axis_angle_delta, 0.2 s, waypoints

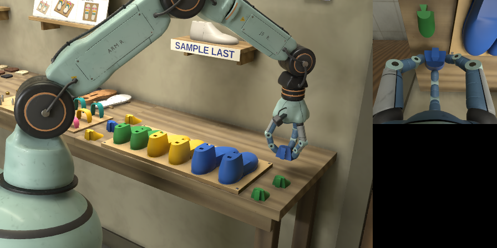R 480 -352 71, 6 -1 -100, 49 87 3, 39, tips 0 -30 146, 26 16 146, -19 11 144. Base. Camera -596 -747 552, 77 53 -35, 57 -82 3

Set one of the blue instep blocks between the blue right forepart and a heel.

position: -3.7 3.5 2.0; rotation: -0.04 0.86 -0.51 2.0; gripper: 2.4; thumb: 0.0 0.7 -0.2; index: -0.6 -0.8 -0.3; middle: 0.1 0.0 0.0
base: 0.0 0.0 0.0
